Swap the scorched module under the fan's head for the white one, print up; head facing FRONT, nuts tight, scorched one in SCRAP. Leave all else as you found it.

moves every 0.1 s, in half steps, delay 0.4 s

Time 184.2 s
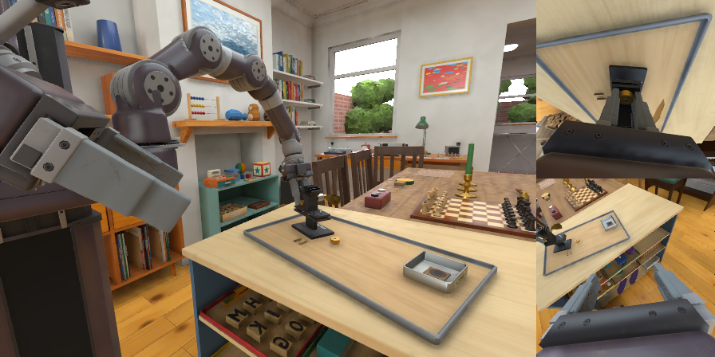C510 R478512306573562530535503407094e408414300 L526557457515593466595496531032e485457438

L494470508501500498500
L493446512503500495500
L493428510503500497508
L495416504
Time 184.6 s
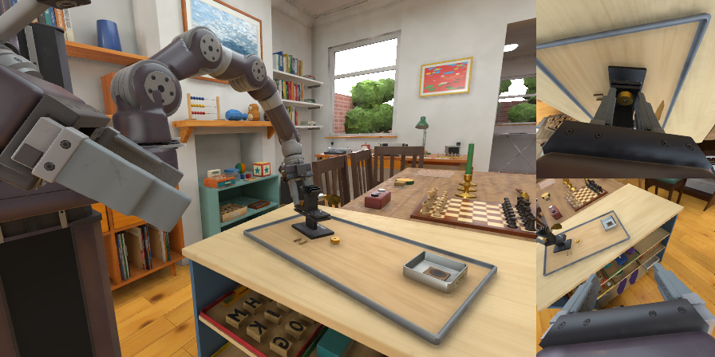C510 R479512306573562530535503407094e408414300 L526557458516593466595495531034e485457438

L500414500502500499500
L505428490506504498500
L508448479511506501500
L517470464519510501500
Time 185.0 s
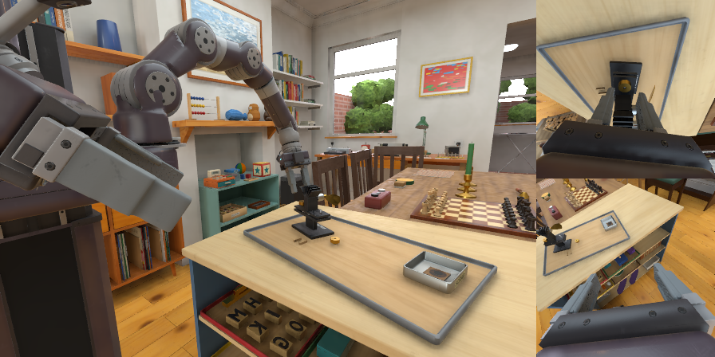C510 R478511306573562530535503407094e408414299 L525545460518593468595492531042e482449437

L523486450528514502500
L526496440532516503500
L528498440532516503500
L528500440535518504500
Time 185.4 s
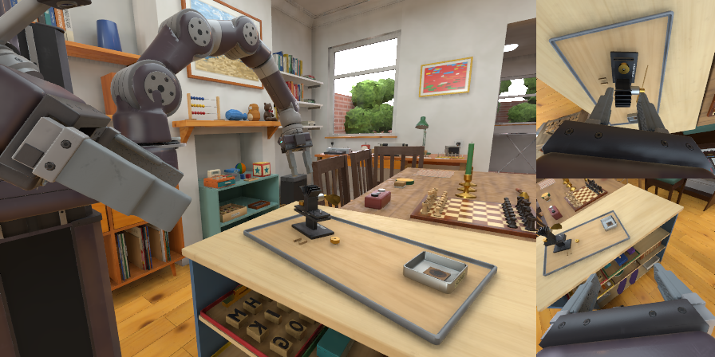C510 R479511306573562530535503407094e408414300 L527532457517595474596490528042e481436432

L526500440533518507500
L528508440533518507500
L528520440533518507500
L526538445531516506500
